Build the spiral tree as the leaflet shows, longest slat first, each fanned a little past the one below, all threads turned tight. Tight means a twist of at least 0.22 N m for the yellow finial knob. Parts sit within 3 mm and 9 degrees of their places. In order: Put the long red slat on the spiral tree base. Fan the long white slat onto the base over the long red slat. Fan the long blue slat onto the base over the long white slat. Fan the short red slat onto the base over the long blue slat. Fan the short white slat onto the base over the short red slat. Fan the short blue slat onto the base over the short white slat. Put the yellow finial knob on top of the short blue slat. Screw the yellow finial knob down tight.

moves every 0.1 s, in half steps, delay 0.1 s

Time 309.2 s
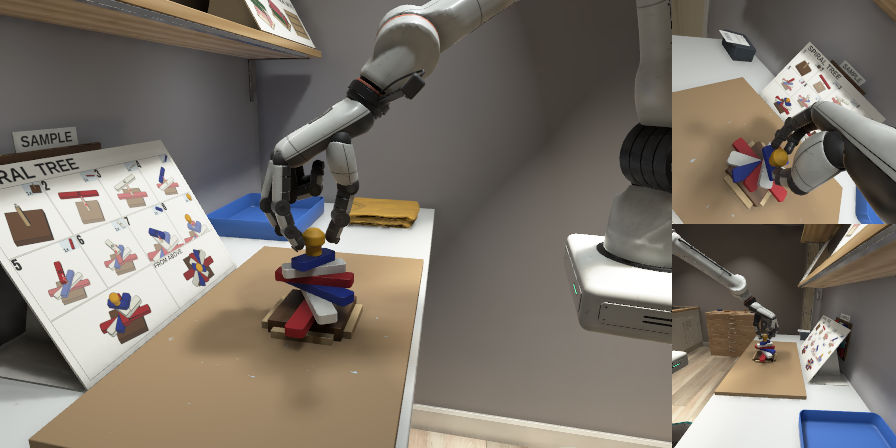C516 R493547403500600500400500493030t513539677i543587679m512593677r486559587l469557579e617437429

Rt507519497i493489497m500489497
Rt510515498i494492498m498489497
hold
Rt511514497i494494498m496490497
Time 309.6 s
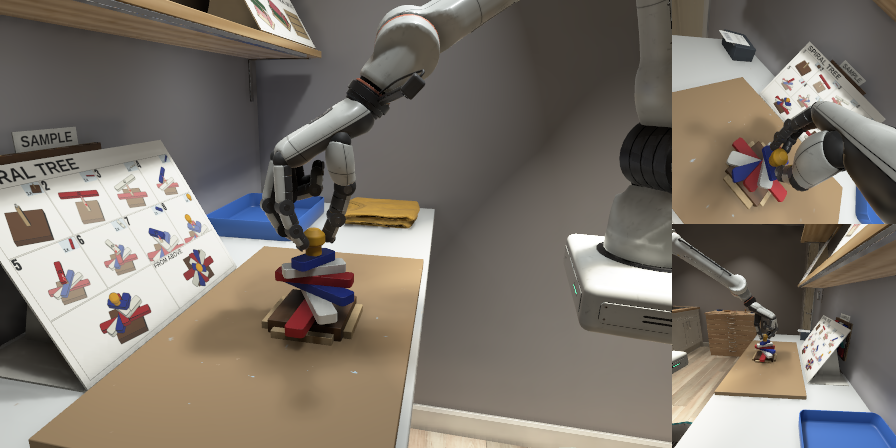C516 R493547403500600500400500493020t512545677i542582678m516590676r486559587l469557579e617437429

Rt511515496i493494497m495490497
Rt512515496i492494497m494489497
Rt512516495i492494497m494489497
Rt511517495i492493497m495488497
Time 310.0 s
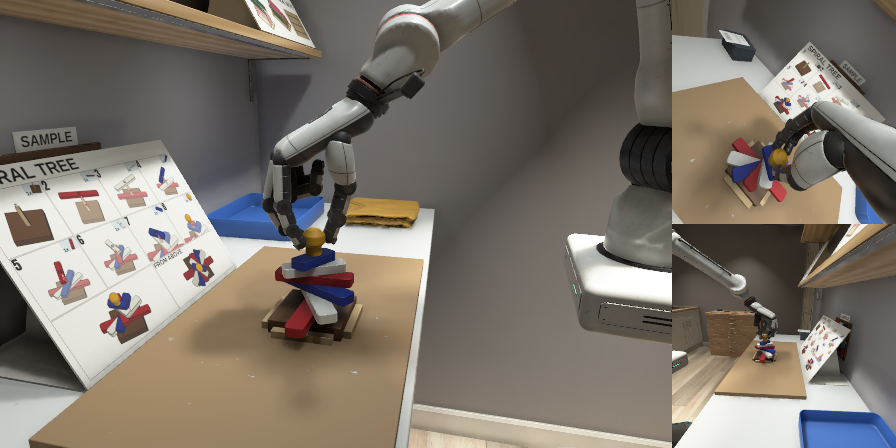C516 R493546403500600500400500493023t518543677i537587679m512587677r486559587l469557579e617437429

Rt509518495i493492497m496488497
Rt507519495i494491497m497489497
Rt503501499i497500499m497499500
Rt502498500i499503500m496503501
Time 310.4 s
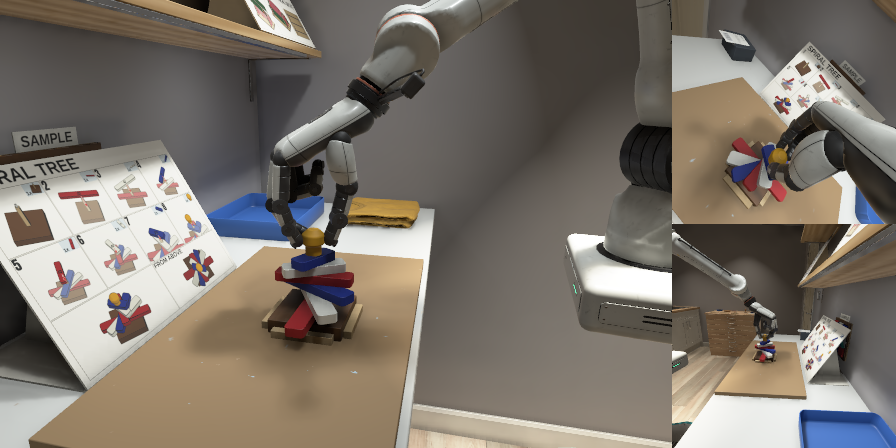C516 R493546403500600500400500493022t528542677i528591679m505579676r486559587l469557579e617437429

Rt501496500i501504500m495505501
Rt498496500i504502500m498506501
Rt491497499i509498499m504508500
Rt484500500i513493500m511510500
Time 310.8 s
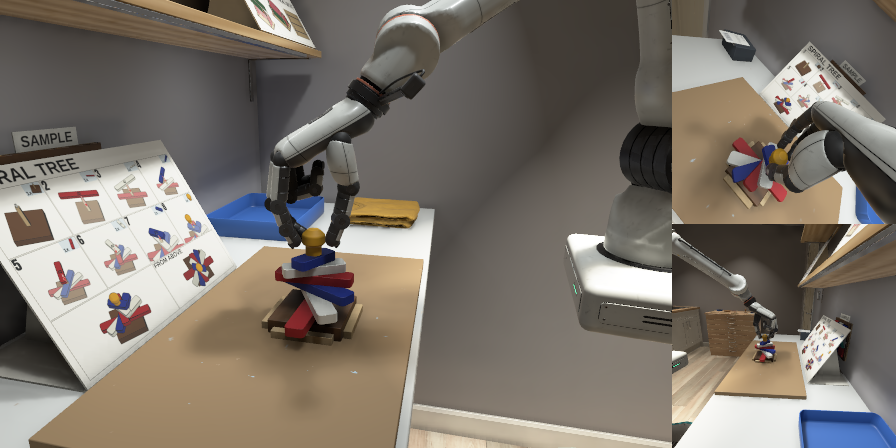C516 R493547403500600500400500493029t530539677i529594679m500584677r486559587l469557579e617437429

Rt483502500i513491500m514509500
Rt489505500i507492500m510503500
Rt499511499i500491499m505496499
Rt505517498i494490498m501490498
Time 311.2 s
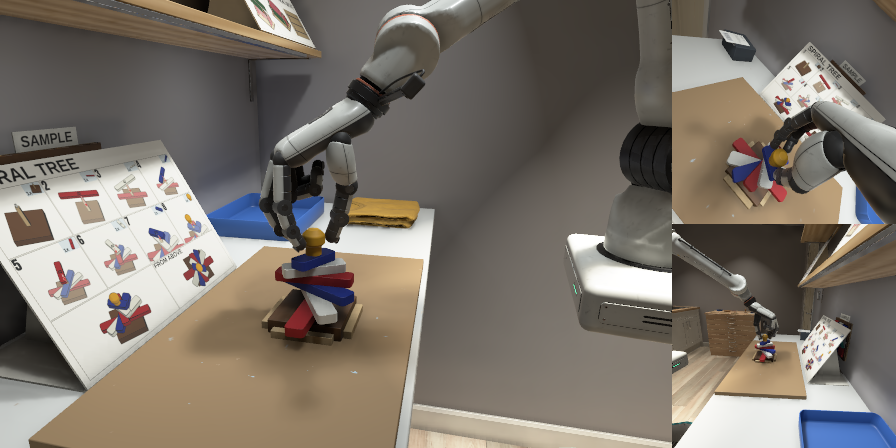C516 R493547403500600500400500493029t511540677i544586679m514594677r486559587l469557579e617437429

Rt507518496i493490497m499489497
Rt510514497i494493498m498490497
Rt511514497m497490497
Rt512514497i494494497m495490497
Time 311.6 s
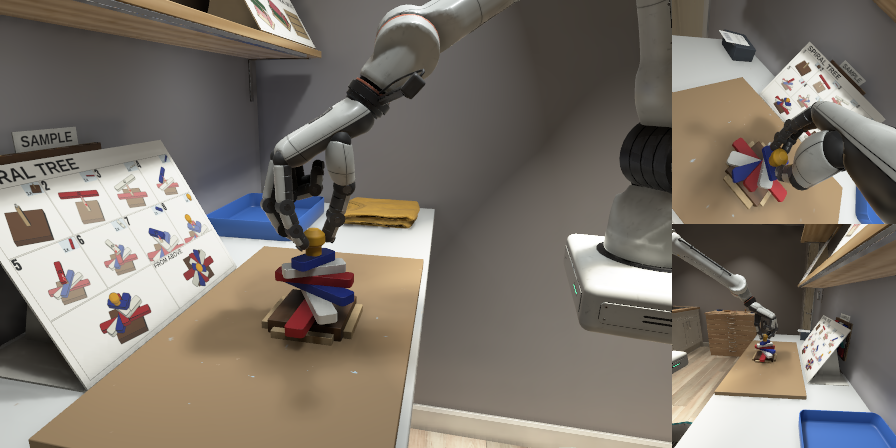C516 R493546403500600500400500493020t512545677i541583679m516589677r486559587l469557579e617437429

Rt512515496i493494497m494490497
Rt512516495i492494497m494489497
Rt511517495i492493497m495488497
Rt510518495i492492497m495488497
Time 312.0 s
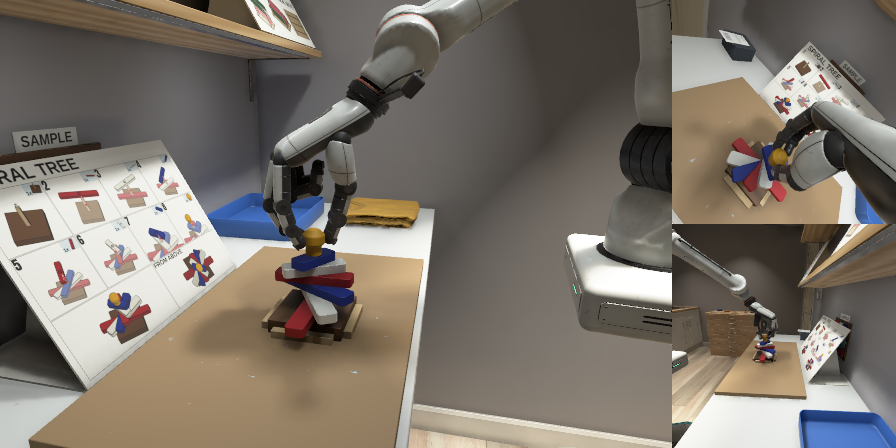C516 R493546403500600500400500493023t519542677i536588679m510586677r486559587l469557579e617437429

Rt508519495i493491497m496489497
hold
Rt502499500i499502499m497502501
Rt501496499i501504499m495505501
